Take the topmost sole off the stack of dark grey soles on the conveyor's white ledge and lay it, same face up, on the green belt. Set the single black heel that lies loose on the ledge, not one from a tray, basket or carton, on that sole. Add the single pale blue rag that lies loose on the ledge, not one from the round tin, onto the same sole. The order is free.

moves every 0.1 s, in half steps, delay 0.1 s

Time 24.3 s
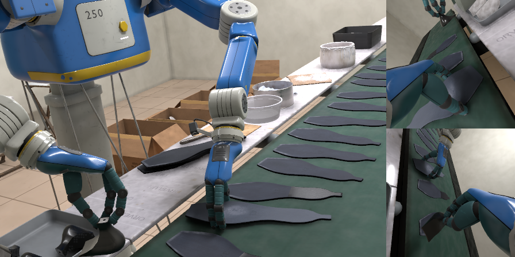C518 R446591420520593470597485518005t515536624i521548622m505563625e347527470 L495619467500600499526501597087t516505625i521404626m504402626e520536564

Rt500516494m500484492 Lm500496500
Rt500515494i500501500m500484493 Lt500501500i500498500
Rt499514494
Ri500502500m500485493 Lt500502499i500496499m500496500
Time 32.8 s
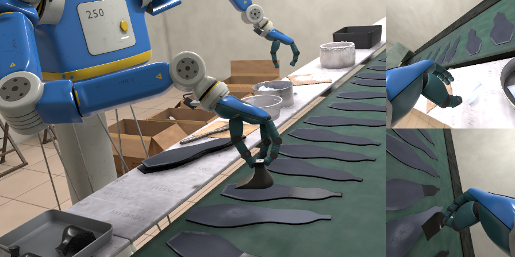C518 R515593465507592463599496510005t515536624i521549622m504562625e405551472 L571594691500600500400500492044t515482624i521424625m504423625e498479684

R499552496500498500500 L500546480501474499500
R497552497t498518494i499499500 L499554479501470499500
R496544499 L497554480500468500500
R497532500 L497546486500476500500
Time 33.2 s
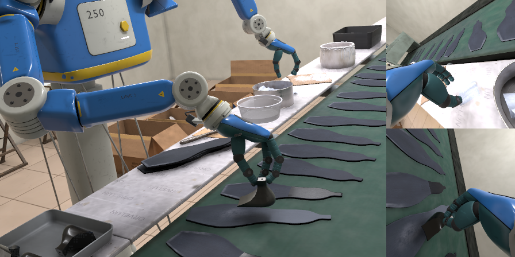C518 R515603464507593463599497511005t515535624i521549622m504562625e405554474 L571603687500600500403500475044t515482624i521424625m504423625e512480677

R497522503 L497538492500484500500
R497514500t498516494i500501500m501485493 L497532494501490499500e530528487
R497510500t497515494 L497528497e516528496
R496508499t497514495i500502501m500486494 L494526500e508530503
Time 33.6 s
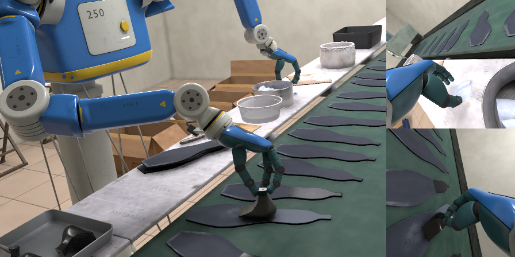C518 R515608464507593463599497511005t515535624i520549622m505562625e405556475 L572611685501600500406500465044t515482624i521424625m504423625e520485671

R496506501t498511496m500489495 L494528500e507532504
R497504500t500504499i500500501m500496499 L497524500e506528503
Rt500499500i500500499m501501500 L497518500500500500500t500495500i500505500m500505500e504522501
Rt500497500i500502499m501503500 L497512500e501514501
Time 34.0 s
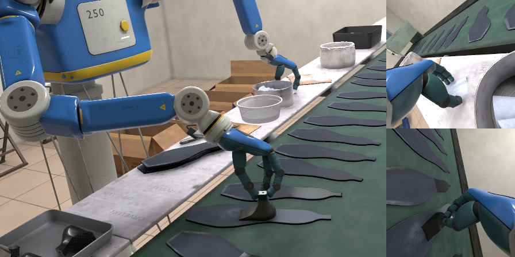C518 R515609464508592463599497511007t515534624i520550623m504563625e405556476 L571616685500600500407500464044t515482624i521424625m504423625e522490672

Rt500496500i500505500m500505500 Lt500495500i500505500
Rt500490500i500515502m500510500 L497502500t500495500i500505500m500505500
Ri501515503 Lt500495500i500505500m500505500
R499498501t500494500i501513502m500503500 Lt500495500i500505500
